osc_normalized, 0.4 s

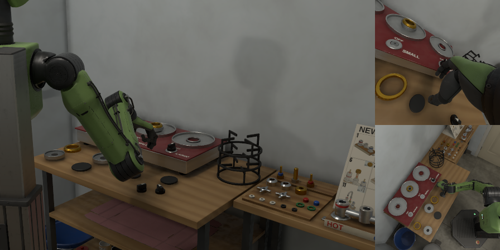R 415 -335 915, 1 -2 -100, 66 -75 2, 60, tips 15 9 124, 23 84 125, 7 84 125, -10 40 66. Base. Camera -1319 -641 1559, 95 7 -30, 8 -100 2

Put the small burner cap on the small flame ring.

[-0.097, 0.133, -0.288, 0.012, 0.009, 0.263, -0.25, 0.000, 0.000, 0.000, 0.000, 0.000, 0.000, 0.000, 0.000, 0.000, 0.000, 0.000, 0.000, 0.000, 0.000, 0.000]
